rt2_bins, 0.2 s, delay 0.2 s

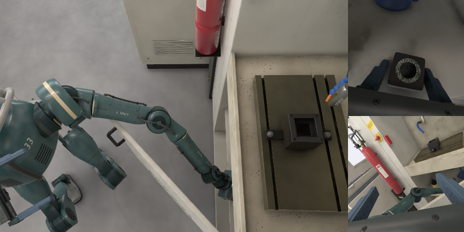R 299 73 1081, 18 98 -7, 93 -20 -32, 110. L 656 512 473, 63 32 -70, 46 -89 0, 66. Camera 623 252 1669, -33 23 -92, 68 73 -7

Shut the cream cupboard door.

0 128 128 128 128 128 128 0 115 121 145 127 130 128 102
